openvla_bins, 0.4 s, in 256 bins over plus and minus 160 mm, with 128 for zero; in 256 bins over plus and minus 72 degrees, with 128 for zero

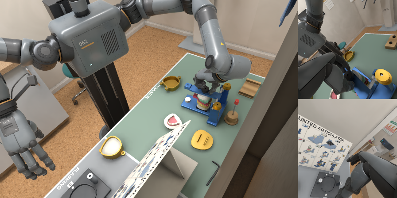R -292 143 541, 13 65 75, 48 62 -62, 96, tips 17 -13 122, 29 106 123, 6 107 125, -18 107 121. L 243 -46 835, 10 64 76, 62 56 -55, 35, tips 17 -21 123, 26 -73 124, 6 -73 124, -13 -41 59. Base. Camera 766, -14 -65 -75

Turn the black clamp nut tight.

128 128 128 128 128 128 255 128 128 128 128 128 128 128 128 128 128 128 128 127 127 128 117 69 61 95 128 128 128 128 129 128 128 129 128 128 129 131 128 128 128
